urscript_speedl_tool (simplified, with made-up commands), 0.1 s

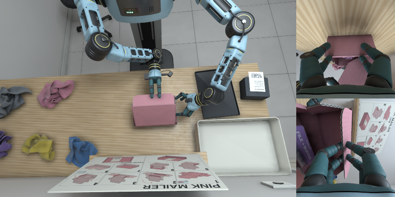R -33 813 241, 3 0 -100, -1 -100 0, 0, tips 19 -6 129, 19 6 130, -19 7 130, -19 -5 131. L 92 917 211, -59 81 -2, 0 -3 -100, 70, tips 19 43 131, 19 -43 131, -19 -44 131, -19 45 131. Base. Camera 1793, -8 96 27, 100 9 0

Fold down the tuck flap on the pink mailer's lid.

right: speedl(in_tool([-0.001, -0.022, 0.022, -0.17, 0.01, 0.02]), a=5)
right: rq_move(255)
right: set_thumb([0.000, 0.000, 0.000])
right: set_index([0.000, 0.000, 0.000])
right: set_middle([0.000, 0.000, 0.000])
right: set_ring([0.000, 0.000, 0.000])
left: speedl(in_tool([-0.004, -0.001, 0.001, 0.00, 0.00, 0.00]), a=5)
left: rq_move(95)
left: set_thumb([0.000, 0.000, 0.000])
left: set_index([0.000, 0.000, 0.000])
left: set_middle([0.000, 0.000, 0.000])
left: set_ring([0.000, -0.010, 0.000])
set_base([0.000, 0.000, 0.00])
